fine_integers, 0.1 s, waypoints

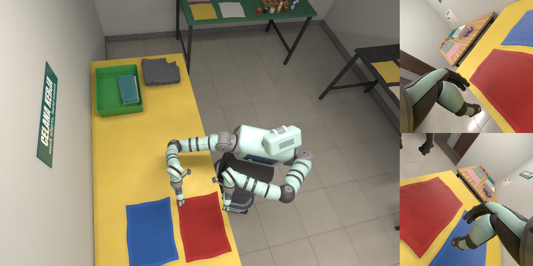R 439 -416 215, 1 -1 -100, 91 41 1, 45, tips 13 11 105, 18 68 105, 3 68 105. L 412 -173 203, 1 -1 -100, -96 -27 0, 44, tips 13 -11 105, 18 -68 106, 4 -68 105. Base. Camera 764 -362 1532, -50 -2 -87, -19 98 9
43876,-41587,21535,17040,26259,7,4495,1264,1055,10470,1764,6805,10534,341,6815,10537,41213,-17309,20292,24972,-19034,142,4439,1304,-1088,10454,1791,-6796,10552,351,-6778,10526,0,0,0

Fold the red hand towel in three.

44165,-42456,21037,17260,26210,101,4527,1268,1071,10485,1740,6897,10534,306,6892,10572,41511,-18171,20014,24943,-19217,48,4431,1307,-1069,10406,1750,-6821,10544,312,-6839,10520,435,-1585,-23
